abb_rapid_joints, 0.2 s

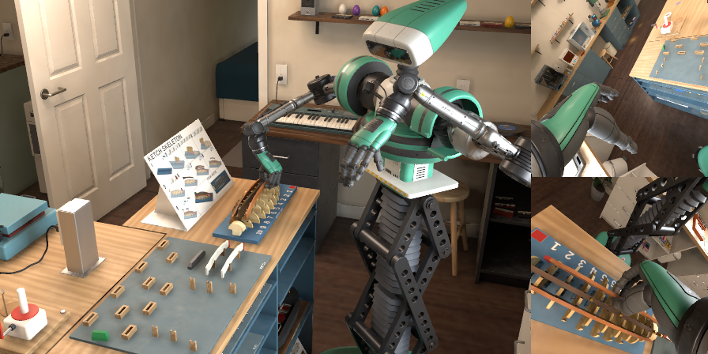R joints -29 71 10 109 88 -86 -123, 266 -410 114, 22 -15 -97, -67 70 -26, 2, tips 16 30 125, 20 46 120, 4 47 118, -10 40 66, -22 39 59. L joints 49 88 -14 128 83 -94 46, 370 335 486, -1 0 -100, -99 -16 1, 96, tips 15 12 123, 21 -106 124, 4 -106 125, -12 -107 122, -28 -104 102. Torso joints 444. Base. Camera 1125 1424 1074, -38 -82 -42, -91 42 -1
T_ROB_R: MoveAbsJ [-29.1,71.1,9.8,108.7,88.0,-85.6,-123.4], vmax, fine, tool0;
T_ROB_R: g_MoveTo 1.7;
T_ROB_R: Set_thumb [15.9,29.6,125.0];
T_ROB_R: Set_index [20.3,45.9,119.9];
T_ROB_R: Set_middle [4.4,46.8,117.7];
T_ROB_R: Set_ring [-9.8,40.1,65.6];
T_ROB_R: Set_little [-21.7,39.1,59.3];
T_ROB_L: MoveAbsJ [49.2,87.9,-14.3,127.8,83.0,-93.6,45.6], vmax, fine, tool0;
T_ROB_L: g_MoveTo 96.0;
T_ROB_L: Set_thumb [15.1,12.0,123.1];
T_ROB_L: Set_index [21.1,-105.7,124.2];
T_ROB_L: Set_middle [4.0,-106.2,125.3];
T_ROB_L: Set_ring [-12.5,-106.9,121.5];
T_ROB_L: Set_little [-28.1,-104.4,102.2];
Set_torso [443.7];
Set_base [0.0,0.0,0.0];

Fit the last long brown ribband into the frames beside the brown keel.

T_ROB_R: MoveAbsJ [-28.2,71.2,7.8,108.0,87.7,-84.6,-123.8], vmax, fine, tool0;
T_ROB_R: g_MoveTo 0.2;
T_ROB_R: Set_thumb [16.0,35.6,123.5];
T_ROB_R: Set_index [20.1,43.0,118.4];
T_ROB_R: Set_middle [4.5,45.8,117.0];
T_ROB_R: Set_little [-21.3,39.2,58.7];
T_ROB_L: MoveAbsJ [49.1,88.1,-14.3,127.9,83.1,-93.4,45.6], vmax, fine, tool0;
Set_base [0.0,0.1,0.0];
